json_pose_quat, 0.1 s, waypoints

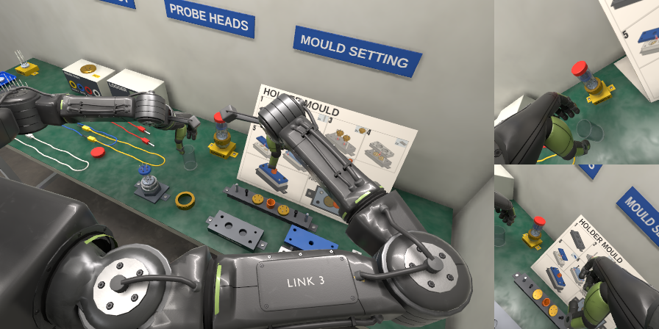R 466 -291 224, 0 0 -100, 100 5 0, 28, tips 16 17 106, 16 76 108, 6 44 74, -10 41 66, -21 39 59. L 547 -3 105, 0 -1 -100, -100 0 0, 53, tips 15 -13 124, 21 -81 126, 4 -81 125, -12 -82 122, -28 -84 109. Camera -38 -373 738, 65 20 -73, 31 -95 2
{"right": {"position": [0.466, -0.291, 0.224], "rotation": [0.001, -0.691, -0.723, -0.001], "gripper": 0.028, "thumb": [0.016, 0.017, 0.106], "index": [0.016, 0.076, 0.108], "middle": [0.006, 0.044, 0.074], "ring": [-0.010, 0.041, 0.066], "little": [-0.021, 0.039, 0.059]}, "left": {"position": [0.547, -0.003, 0.105], "rotation": [0.003, 0.707, -0.707, 0.001], "gripper": 0.053, "thumb": [0.015, -0.013, 0.124], "index": [0.021, -0.081, 0.126], "middle": [0.004, -0.081, 0.125], "ring": [-0.012, -0.082, 0.122], "little": [-0.028, -0.084, 0.109]}}

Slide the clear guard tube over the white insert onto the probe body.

{"right": {"thumb": [0.015, 0.017, 0.106], "index": [0.016, 0.077, 0.108], "little": [-0.021, 0.040, 0.059]}, "left": {"position": [0.547, -0.003, 0.080], "rotation": [0.000, 0.708, -0.707, -0.001], "ring": [-0.012, -0.083, 0.122], "little": [-0.027, -0.084, 0.109]}}
